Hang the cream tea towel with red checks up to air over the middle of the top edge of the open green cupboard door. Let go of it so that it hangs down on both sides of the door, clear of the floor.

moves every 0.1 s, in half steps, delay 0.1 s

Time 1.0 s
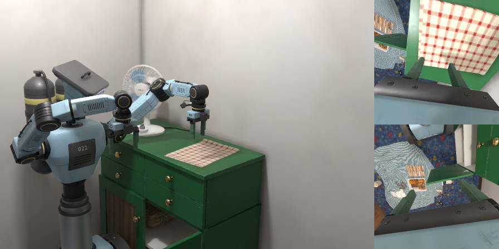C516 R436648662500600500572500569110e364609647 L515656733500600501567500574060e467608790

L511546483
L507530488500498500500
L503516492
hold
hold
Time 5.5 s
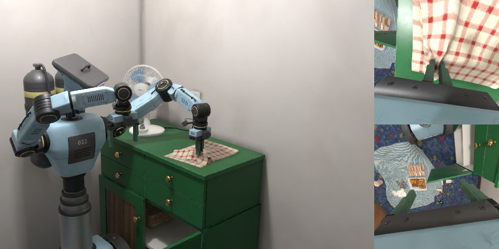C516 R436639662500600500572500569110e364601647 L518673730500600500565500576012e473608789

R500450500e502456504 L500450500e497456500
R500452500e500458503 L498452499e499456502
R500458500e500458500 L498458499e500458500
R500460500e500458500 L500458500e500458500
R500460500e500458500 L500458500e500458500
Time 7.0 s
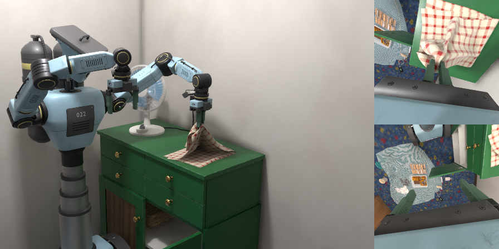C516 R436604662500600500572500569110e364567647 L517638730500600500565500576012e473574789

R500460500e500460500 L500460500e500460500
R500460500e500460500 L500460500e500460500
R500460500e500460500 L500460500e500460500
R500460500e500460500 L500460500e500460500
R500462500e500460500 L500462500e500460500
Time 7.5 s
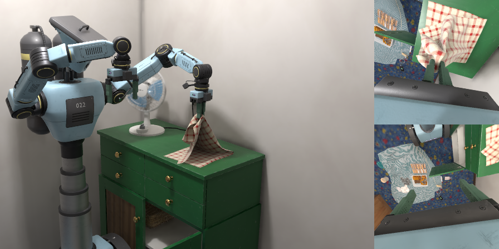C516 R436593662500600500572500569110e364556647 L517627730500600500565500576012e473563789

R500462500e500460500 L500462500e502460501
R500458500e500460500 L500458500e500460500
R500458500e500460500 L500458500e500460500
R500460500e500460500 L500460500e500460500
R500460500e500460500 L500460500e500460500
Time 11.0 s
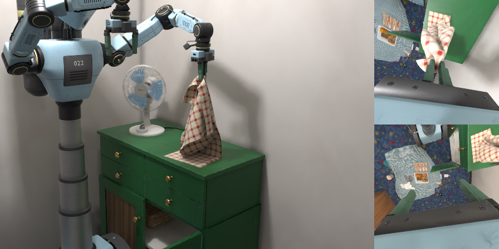C516 R436548662500600500572500569110e364509647 L518582730503600502569496572012e473516788

L525482487518560463500e481466483
L523474477517572455500e473464492
L517466465511576450500e469466511
L506460456503578447495e468472531
L494454449495578448495e469484550
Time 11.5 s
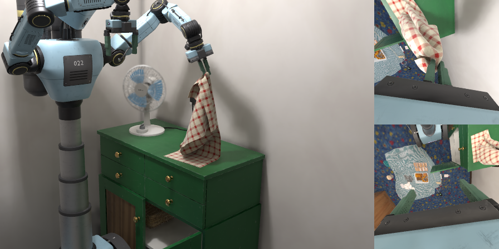C516 R436548662500600500572500569110e364509647 L524577725538592504589462526009e468508786

L479450446488578450495e475498564
L465446440483578454500e483516578
L448442437476580456500e494540586
L434442439471576462500
L426444445471566472500
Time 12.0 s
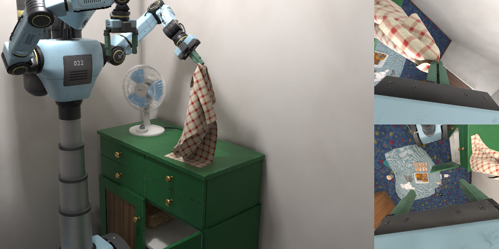C516 R436548662500600500572500569110e364509647 L514562707559562448557422473003e462510804

L424448454473558479500
L425454462475550483500
L436464475480536490500
L457478487488522496500
L481490493494512498500
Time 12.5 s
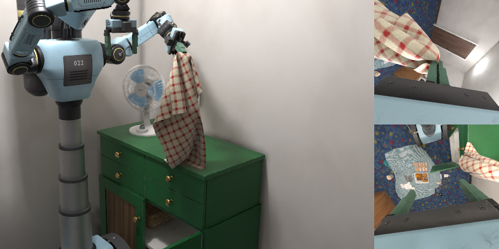C516 R436548662500600500572500569110e364509647 L496550698536538415530409472003e464523817

L495498496497504500500
hold
hold
hold
hold
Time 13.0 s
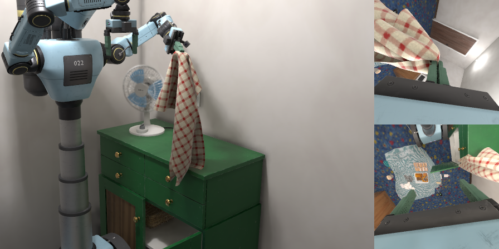C516 R436548662500600500572500569110e364509647 L494549697534537413529408473003e464524818

hold
R492500497 L499504489501498498500
R482500491 L497508475503496500500
R466500481 L495516451507494501500
R451500472 L494522430510492500500
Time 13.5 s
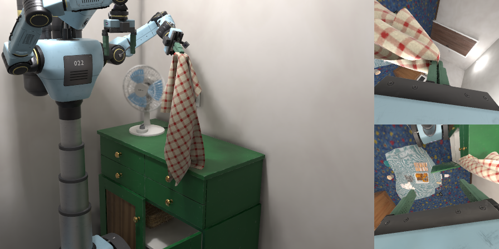C516 R434548661500600499572500569110e363509645 L494551693535538415530409472003e465523815

R435500463 L491528410510490500500
R425500460 L489532400510488500500
R421500459e421496462 L487534396513488500500e512460363
R421500459e422498467 L488532397513488500500e514484364
R421500459e423506468 L488532397513486500500e518510369
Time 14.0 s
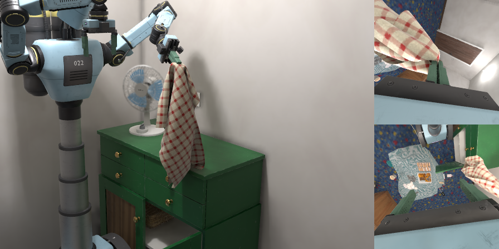C516 R415548651501600499572500569110e345508635 L492559668544547424533412465003e470511785

R424500461e426512471 L490532401513488500500e517530377
R436500468e437512477 L490528414510490500500e523548399
R450500474e451510485 L491520433507492498500e537582423
R456498479 L495516448506494499500e545610439
R467500484 L500510470e533594460
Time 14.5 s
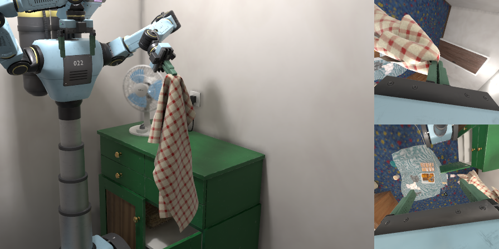C516 R398548642501600499572500569110e327510628 L489566645551554433537416460003e477521755

R483500492 L503502490500498500500e515546484
L501498498
hold
hold
hold
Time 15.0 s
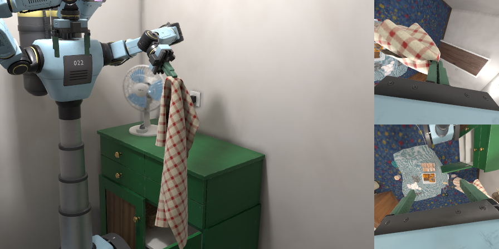C516 R394548640500600499572500569110e322511627 L489567643552555435538417460003e481534750

hold
hold
hold
hold
hold
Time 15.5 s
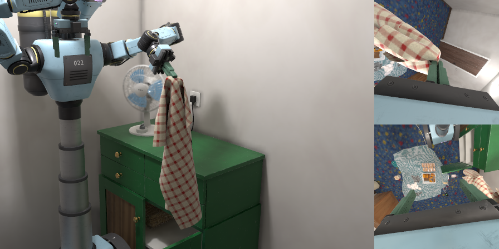C516 R394548640500600499572500569110e323511627 L489567642552555434538417460003e481534750

hold
hold
hold
hold
hold
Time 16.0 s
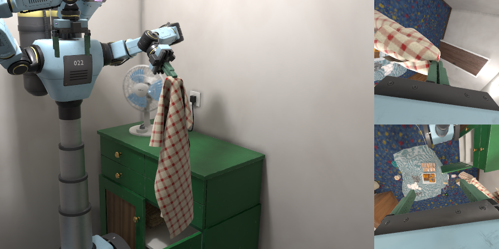C516 R394548640500600499572500569110e323511627 L489567642552555434538417460003e481534750

hold
hold
hold
hold
hold
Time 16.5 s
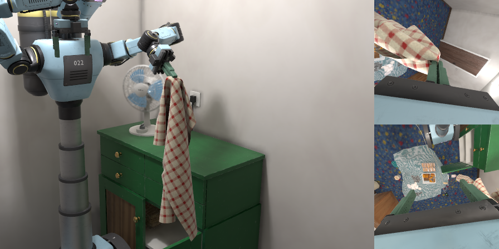C516 R394548640500600499572500569110e323511627 L489567642552555434538417460003e481534750

hold
hold
hold
hold
hold
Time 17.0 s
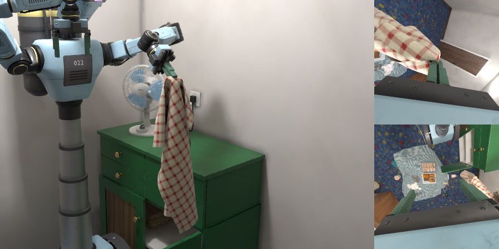C516 R394548640500600499572500569110e323511627 L489567642552555434538417460003e481534750

hold
hold
hold
hold
hold
